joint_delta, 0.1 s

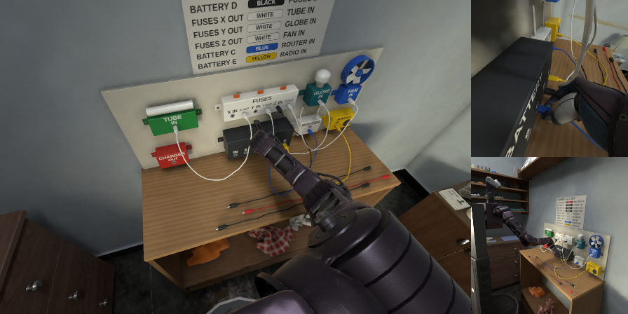R joints 17 38 -10 71 3 -75 134, 484 -490 859, 54 -8 -84, -45 -87 -21, 1, tips 10 29 105, 13 49 107, 6 38 52, -9 36 47, -19 36 43. Torso joints 783. Base. Head -37 50. Camera 111 -50 1499, 51 -38 -77, -60 -80 0

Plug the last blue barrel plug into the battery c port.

R501500499499500501500499t503499499i500502498m500500503r500498503l501498504 B500500500
